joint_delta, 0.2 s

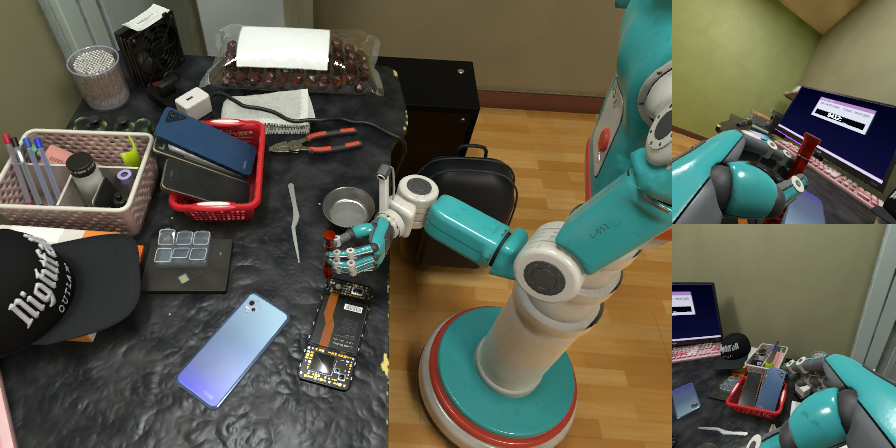R joints 84 44 -37 91 -89 71 -128, 422 -96 344, -5 79 -61, 99 10 5, 63, tips 10 -8 81, 14 69 82, 3 70 83, -8 70 80, -19 69 68. L joints 19 8 -24 81 94 88 -11, 394 233 94, 87 49 -1, 47 -84 -26, 6, tips 12 -25 81, 13 -42 84, 2 -40 83, -9 -39 81, -14 -26 40. Torso joints 298. Camera 300 585 632, 15 -59 -80, -96 -27 2

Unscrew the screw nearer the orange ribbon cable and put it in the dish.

R499500500501500499500500 L498509496517509501489494t499486494i500511497m500505498r500501500l501500500
